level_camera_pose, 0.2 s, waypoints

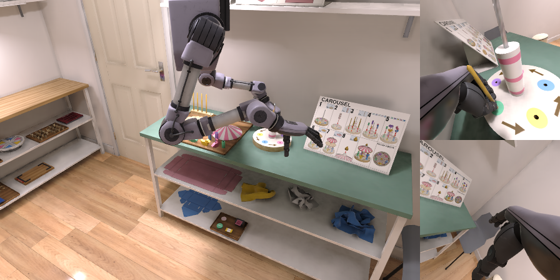R 317 579 871, 36 92 -13, 93 -35 11, 96, tips 15 -12 123, 26 105 124, 5 106 125, -16 106 122, -40 102 103. L 340 810 1478, -5 97 -24, -91 5 41, 2, tips 15 -37 124, 21 -56 126, 5 -52 125, -12 -42 57, -28 -40 53. Base. Camera 885, -2 52 85, 100 4 0
R579645468536592487593465511096t500500500i500500500m500500500r500500500l500500500 L585703619495597476409505541002t500500500i500500500m500500500r500500500l500500500 B500500500

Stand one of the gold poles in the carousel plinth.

L585703619495597476409505541005t500502500i500498500m500497500r500500501l500500499
